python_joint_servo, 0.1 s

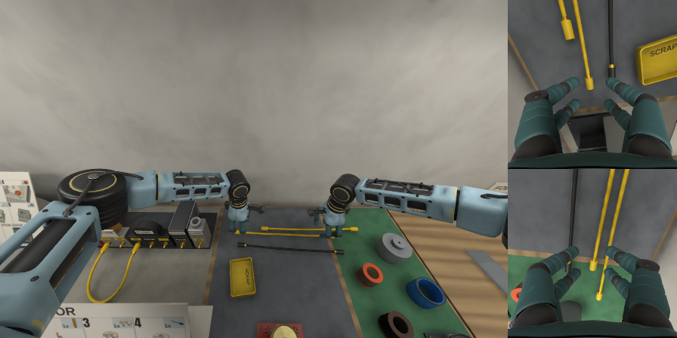R joints 92 51 -119 97 89 -62 38, 473 -258 89, 0 2 -100, 99 14 0, 35, tips 19 -26 131, 19 26 131, -19 26 131, -19 -26 131. L joints 84 19 -109 82 88 -69 54, 485 54 89, 0 -1 -100, -98 18 0, 36, tips 19 26 131, 19 -26 131, -19 -26 131, -19 26 131. Torso joints 817. Base. Camera 139 0 675, 75 1 -66, 1 -100 0
right.servo_j([1.614, 0.898, -2.074, 1.698, 1.546, -1.088, 0.660])
right.gripper.move(0.035)
right.move_thumb(0.019, -0.026, 0.131)
right.move_index(0.019, 0.026, 0.131)
right.move_middle(-0.019, 0.026, 0.131)
right.move_ring(-0.019, -0.026, 0.131)
left.servo_j([1.474, 0.337, -1.894, 1.440, 1.528, -1.199, 0.942])
left.gripper.move(0.036)
left.move_thumb(0.019, 0.026, 0.131)
left.move_index(0.019, -0.026, 0.131)
left.move_middle(-0.019, -0.026, 0.131)
left.move_ring(-0.019, 0.026, 0.131)
torso.move(0.817)
base.move(0.000, 0.000, 0.000)

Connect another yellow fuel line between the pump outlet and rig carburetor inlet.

right.servo_j([1.569, 0.888, -2.103, 1.598, 1.557, -1.030, 0.664])
left.servo_j([1.416, 0.277, -1.903, 1.335, 1.503, -1.162, 1.045])
left.gripper.move(0.035)
